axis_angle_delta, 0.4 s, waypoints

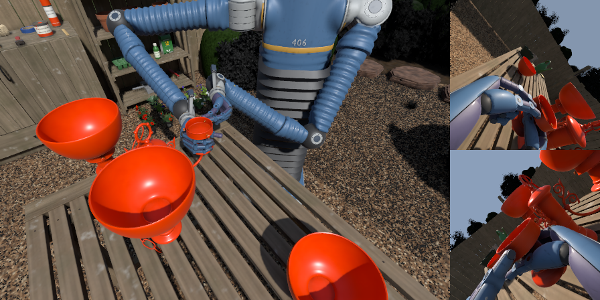R 585 -282 156, 41 91 0, 91 -41 1, 23, tips 17 8 146, 23 50 141, 6 43 138, -10 53 137. L 518 -308 192, 93 -35 3, -35 -90 26, 0, tips 23 -29 144, 25 -50 144, 5 -31 67, -8 -29 61. Camera 1111 -133 651, -70 -14 -70, -17 99 -3

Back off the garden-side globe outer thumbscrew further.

right position: -0.1 0.2 -0.1; rotation: 0.72 0.61 -0.33 0.8; gripper: 0.9; thumb: 0.2 1.4 0.1; index: -0.3 -1.5 -0.6; middle: 0.0 0.0 0.0; ring: 0.0 -0.2 -0.1
left position: 0.0 -0.1 -0.2; rotation: 0.73 0.57 -0.37 0.5; gripper: 2.2; thumb: -0.1 1.9 0.0; index: -0.1 -1.2 -0.1; middle: 0.0 0.0 0.1
